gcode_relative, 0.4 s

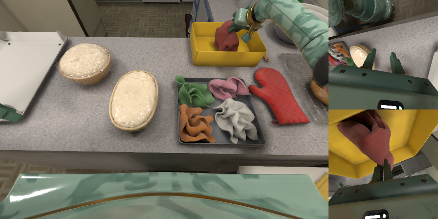R 748 -309 130, 62 16 -77, 0 98 21, 5. L 276 372 203, 1 -35 -94, 47 83 -30, 40. Base. Head 0 60. Camera 118 0 500, 50 0 -87, 0 -100 0

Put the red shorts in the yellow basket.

T1 G91 G1 X0.0 Y32.0 Z-26.4 A-4.3 B0.1 C0.0 S4.4
